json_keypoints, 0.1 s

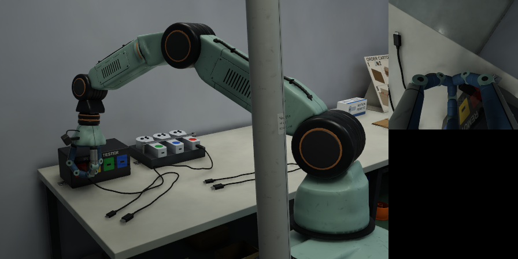R 548 282 50, -13 15 -98, 99 0 -13, 0, tips 0 -6 133, 7 1 133, -6 1 133. Base. Camera -528 681 525, 78 -56 -29, -58 -82 1
{"arm": {"points": [563.3, 264.1, 167.4, 538.3, 281.5, 50.9, 558.1, 281.5, 48.3], "thumb": [0.0, -5.7, 132.7], "index": [6.9, 1.0, 133.3], "middle": [-6.2, 1.3, 133.0]}, "base": [0.0, 0.0, 0.000]}

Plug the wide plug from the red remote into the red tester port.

{"arm": {"points": [568.7, 262.5, 168.1, 529.7, 280.2, 53.1, 581.0, 280.6, 47.3], "thumb": [0.0, 17.6, 108.7], "index": [-24.0, -13.5, 93.9], "middle": [23.9, -13.5, 95.2]}}
